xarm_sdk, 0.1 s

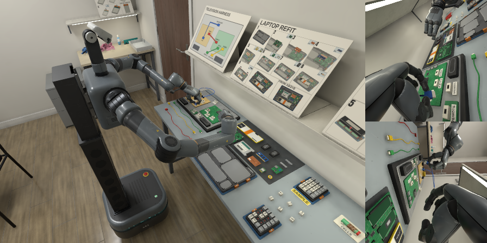R 638 -302 116, 75 19 -64, -9 98 19, 8, tips 17 29 108, 25 64 109, 6 44 75, -13 41 66. L 582 -15 94, 24 -14 -96, -56 79 -25, 3, tips 17 -32 107, 25 -58 109, 6 -44 64, -13 -42 57. Base. Camera -11 -1042 877, 33 71 -62, 89 -46 -6
right.set_servo_cartesian([637.8, -301.7, 116.0, 163.6, 48.5, 173.1])
right.set_gripper_position(70)
right.move_thumb(16.7, 29.1, 107.6)
right.move_index(25.5, 63.5, 109.0)
right.move_middle(5.6, 43.6, 74.9)
right.move_ring(-13.2, 40.7, 66.1)
left.set_servo_cartesian([581.7, -15.5, 94.4, -165.3, 6.6, -142.9])
left.set_gripper_position(26)
left.move_thumb(16.9, -31.8, 107.4)
left.move_index(24.9, -58.0, 109.1)
left.move_middle(5.6, -44.5, 63.9)
left.move_ring(-13.5, -42.0, 56.6)
base.move(0.0, 0.0, 0.0)

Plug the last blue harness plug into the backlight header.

right.set_servo_cartesian([637.8, -301.4, 116.2, 163.6, 48.5, 173.1])
right.set_gripper_position(71)
right.move_thumb(16.0, 28.7, 107.6)
right.move_index(26.0, 64.1, 109.3)
right.move_middle(5.6, 43.6, 75.0)
right.move_ring(-13.4, 40.7, 66.2)
left.set_servo_cartesian([614.5, -11.6, 101.8, -163.0, 14.8, -146.5])
left.set_gripper_position(0)
left.move_thumb(20.8, -52.8, 95.5)
left.move_index(22.9, -38.0, 94.1)
left.move_middle(5.6, -44.6, 63.6)
left.move_ring(-13.3, -41.7, 56.6)
